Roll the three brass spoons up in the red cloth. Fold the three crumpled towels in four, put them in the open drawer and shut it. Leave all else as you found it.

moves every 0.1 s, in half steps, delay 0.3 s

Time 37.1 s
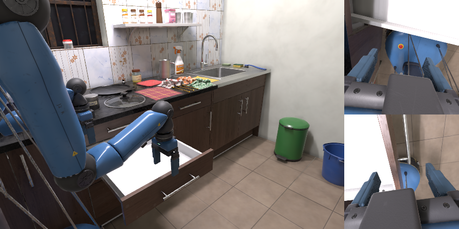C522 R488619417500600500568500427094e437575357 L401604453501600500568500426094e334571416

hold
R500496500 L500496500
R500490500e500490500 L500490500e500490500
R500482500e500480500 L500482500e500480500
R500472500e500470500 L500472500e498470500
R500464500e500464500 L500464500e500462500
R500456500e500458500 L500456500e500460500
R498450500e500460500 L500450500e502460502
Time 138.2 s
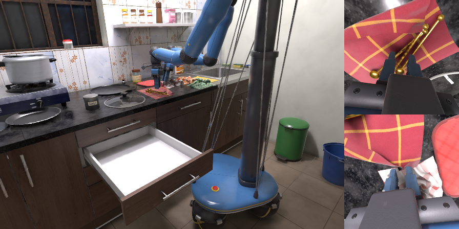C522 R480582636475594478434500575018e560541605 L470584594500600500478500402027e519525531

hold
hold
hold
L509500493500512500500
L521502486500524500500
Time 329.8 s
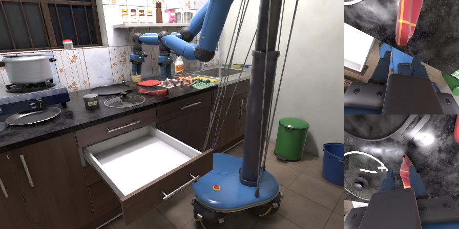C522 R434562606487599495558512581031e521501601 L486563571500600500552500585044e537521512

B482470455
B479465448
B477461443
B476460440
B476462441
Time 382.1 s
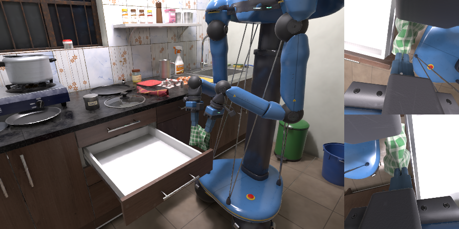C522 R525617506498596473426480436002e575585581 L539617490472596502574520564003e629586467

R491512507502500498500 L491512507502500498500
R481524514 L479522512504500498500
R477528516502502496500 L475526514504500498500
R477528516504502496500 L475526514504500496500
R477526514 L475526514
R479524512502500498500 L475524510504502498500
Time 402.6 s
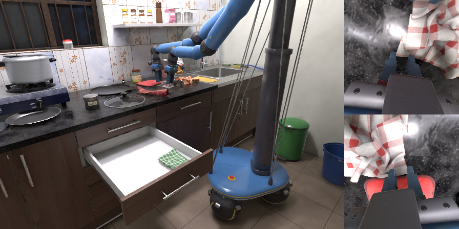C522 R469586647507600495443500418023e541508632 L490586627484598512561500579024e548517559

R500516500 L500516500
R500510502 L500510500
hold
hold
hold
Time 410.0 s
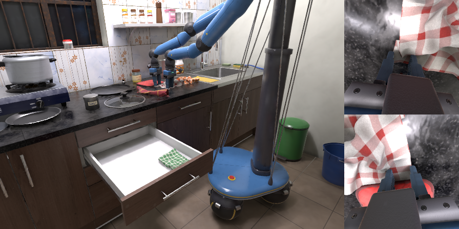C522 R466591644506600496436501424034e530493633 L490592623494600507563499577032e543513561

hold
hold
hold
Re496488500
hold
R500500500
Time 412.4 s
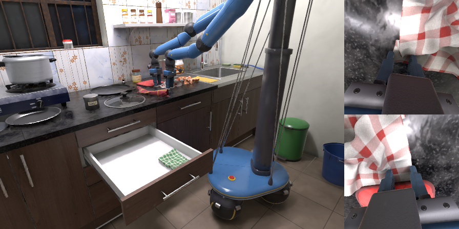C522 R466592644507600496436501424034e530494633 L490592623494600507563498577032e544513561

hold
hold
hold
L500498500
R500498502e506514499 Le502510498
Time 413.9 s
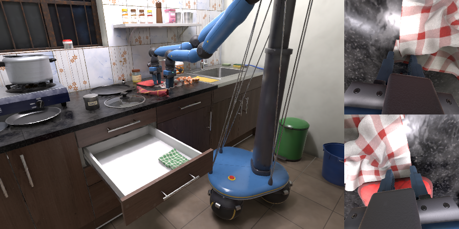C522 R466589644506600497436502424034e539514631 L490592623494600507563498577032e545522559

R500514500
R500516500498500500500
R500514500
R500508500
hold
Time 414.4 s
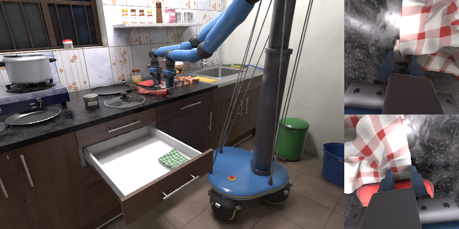C522 R466591644507600497436502424034e538513631 L490592623494600507563498577032e545522559

hold
hold
R500504500
R500506500
R500506500
R502506500
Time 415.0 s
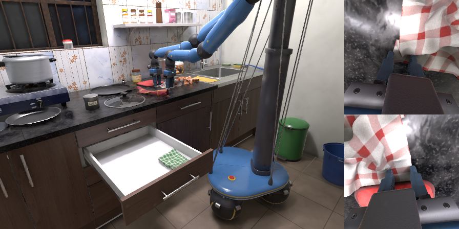C522 R466593644507600496436501424034e537512631 L490592623494600507563499577032e545522559

R502508500
hold
hold
R502508498500498500494
R500508496
R500508496500500498490
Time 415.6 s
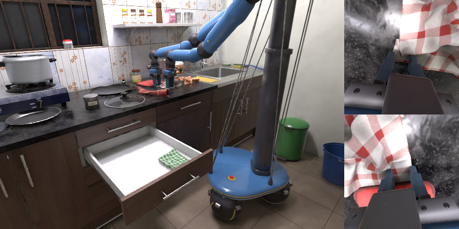C522 R466593644506600496436501424034e537511631 L490592623494600507563499577032e545522559

R499508494
R497508492500500500490
R499508494500500498492
R499508494500500498490
R499508494500500498495
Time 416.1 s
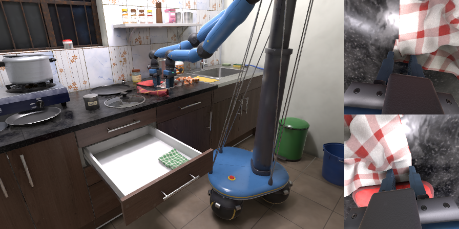C522 R465593644506600496436501423024e536510631 L490592623494600507563499577032e545522559

R499508494500500500494
R499508494
R499508494498500498500
hold
hold
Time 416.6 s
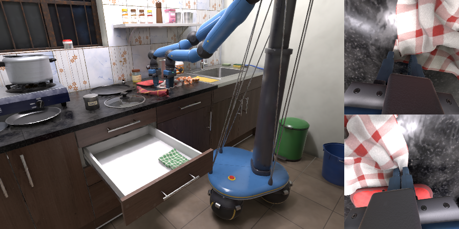C522 R464593642505600497436501423006e535508630 L490592623494600507563499577032e545522559

hold
R500502500500500500495
R502504498
hold
R504502498
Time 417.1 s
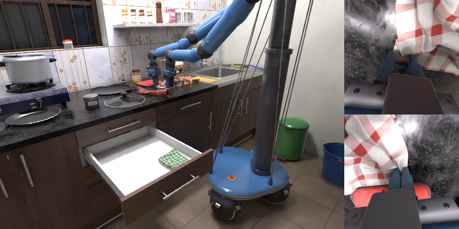C522 R463593642506600497436501423006e533506631 L490592623494600507563499577032e545522559

hold
hold
hold
R502500500
R502498498
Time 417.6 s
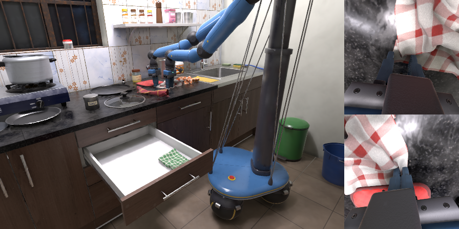C522 R463593642506600497436501423002e534508630 L490592623494600507563499577032e545522559

R502496498
hold
R500496500
hold
hold
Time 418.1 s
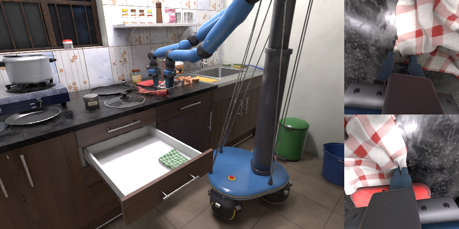C522 R464593642506600497436501423002e535509630 L490592623494600507563498577032e545522559

R500490502496500496500
R498478502493500493500
R498472502491500493500
R500472502493500493500
R498468504495500494500
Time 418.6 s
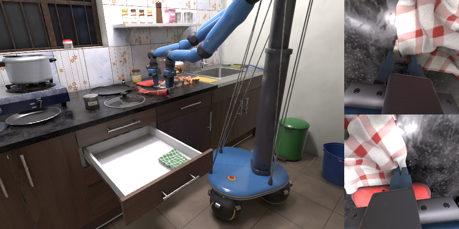C522 R464592642507600495436501423002e534507631 L490592623494600507563498577032e545522559

R495462506
R497462506498502498500
R496460504
R494460505498502498500
R494462505498502496500
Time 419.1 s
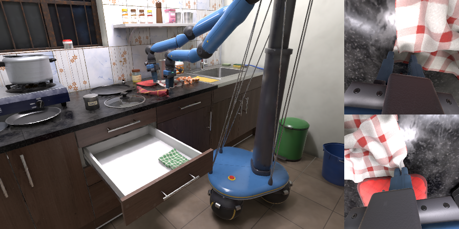C522 R462583643512599490436500423002e529499633 L490592623494600507563498577032e545522559

R495460506498502496500
R495462506498502498500
R498478502
R500492500
hold
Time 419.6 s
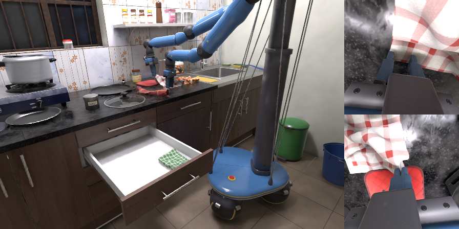C522 R461572645514598488434500425002e529497635 L490592623494600507563498577032e545522559

hold
hold
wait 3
L493500493
L485500489498500498500
L489502491
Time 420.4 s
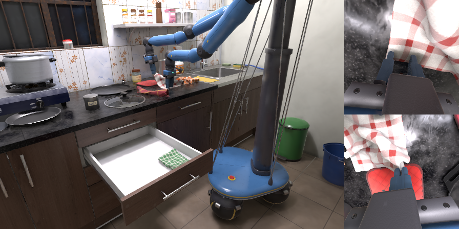C522 R460569645514598487434500425002e529497635 L490592623494600507563499577032e545522559

L496504496
hold
hold
hold
hold
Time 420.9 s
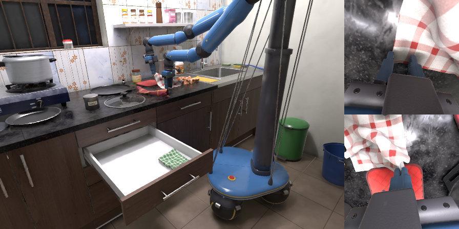C522 R460569645514598487434500425002e529497635 L487593621495600506563499577032e543521559

hold
L500502500
L500504502
L500504502
hold
L502506498
hold
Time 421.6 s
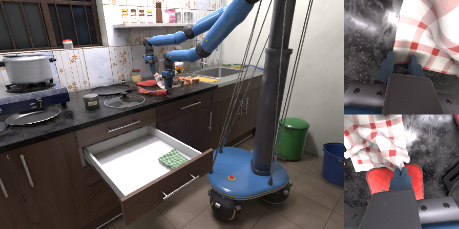C522 R460569645514598487434500425002e529497635 L487593622495600506563499577032e543520560

hold
L502506498500500498493
L500506496
L497506494500500500490
L497506494500500500494
L497506494500500500490
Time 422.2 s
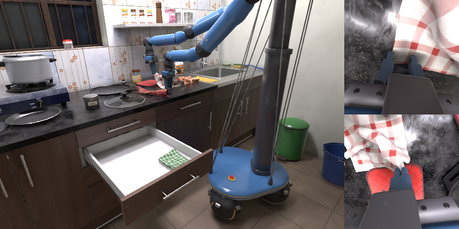C522 R461569645514598487434500425002e529497635 L487593621495600505563499577025e543520560

L495506492
L495508492500500500497
L497508492
L497508492500500498495
L497508490
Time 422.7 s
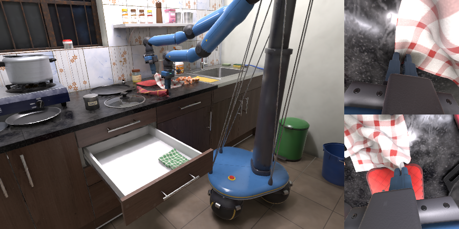C522 R461569645514598487434500425002e529497635 L486593620495600505563499577008e542521559

L497510492
L497510494
hold
hold
hold
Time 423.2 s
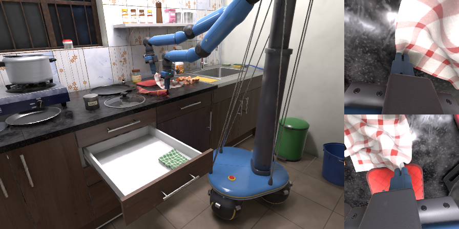C522 R461569645514598487434500425002e529497635 L485593619495600506563498577003e542521559

hold
L502506496
L502502496
L500500496
L500494498
R500496500 L502476498500502504500
R502494500 L504458498503506506500
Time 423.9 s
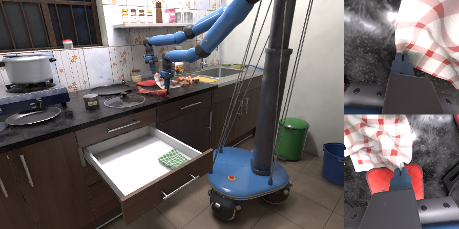C522 R460569645514598487434500425002e529497635 L485593619496600505563499577003e542521558

R502492500 L504452498503506506500
R502494500500502500500 L504450498503506506500
R500490500502504500500 L506440497503506506500
R500486498502508502500 L508428495502506504500
R500484498502508502500 L508422495504508504500
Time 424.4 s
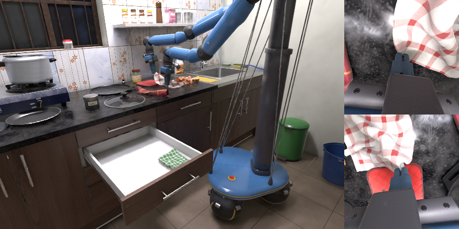C522 R460568645514598487434500425002e529497635 L485584618492599507566500575003e545524556

R500486498502508502500 L508428495504508504500
R500490498 L506456497
hold
hold
hold
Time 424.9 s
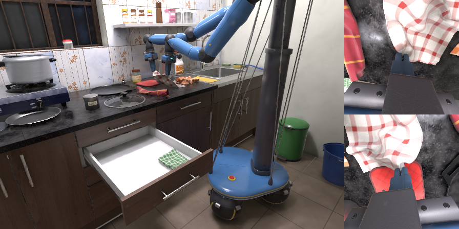C522 R460565645512599488429500430002e531501634 L487565617488599512571500571003e547527553

hold
R502498500
hold
R502496500 L500496500
R500484500e500486500 L500484500e500486500
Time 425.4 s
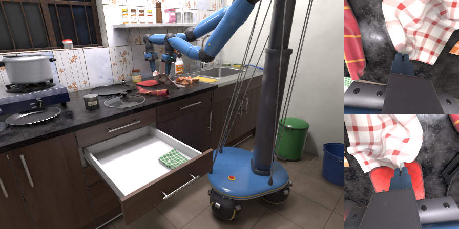C522 R460564645512599488429500430002e531501634 L487564617488599512571500571003e547527554

R500470500e500468500 L500468500e500470500
R500456500e500460500 L500454500e500460500
R502452500e502462500 L502452498e500460500
R502454500e502462500 L502456498e500460500
R502458500e500462500 L500460500e500460500
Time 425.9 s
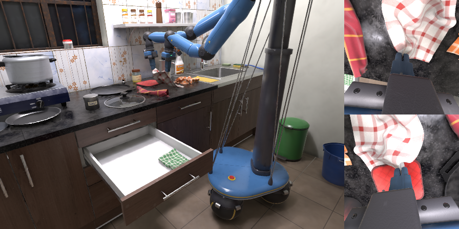C522 R460560645512599488429500430002e531499634 L487559617488599512571500571003e547524554

R500462500e500462500 L500464500e502462500
R500464500e500462500 L500462500e502462500
R500462500e500460500 L500462500e502462500
R500464500e500460500 L502466500e502462498
R500476498e500464500 L502478500e504468498
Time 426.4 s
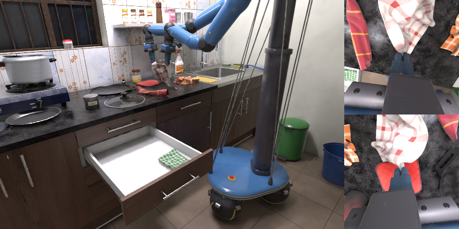C522 R460548645512599488429500430002e531488634 L487548617488599512571500571003e547513554

Re500482500
hold
hold
hold
hold
